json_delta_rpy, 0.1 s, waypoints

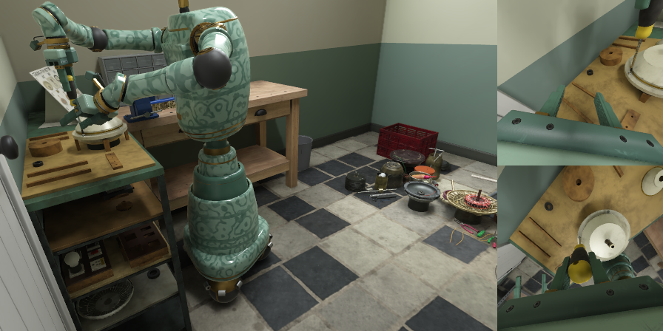R 513 9 1076, 0 -1 -100, -45 -90 1, 32. L 525 192 993, 71 -53 -47, -71 -58 -41, 56. Base. Camera 487 1223 1237, -42 -80 -42, -87 49 -5

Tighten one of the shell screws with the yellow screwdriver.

{"right": {"position": {"x": 0.5, "y": 0.8, "z": 0.0}, "rotation": {"roll": -0.1, "pitch": 0.1, "yaw": 16.4}, "grip": 0.00}, "left": {"position": {"x": 0.1, "y": 0.1, "z": -0.2}, "rotation": {"roll": -0.1, "pitch": 0.0, "yaw": 0.2}}, "base": {"forward": 0.0, "left": -0.2, "turn_left": 0.0}}
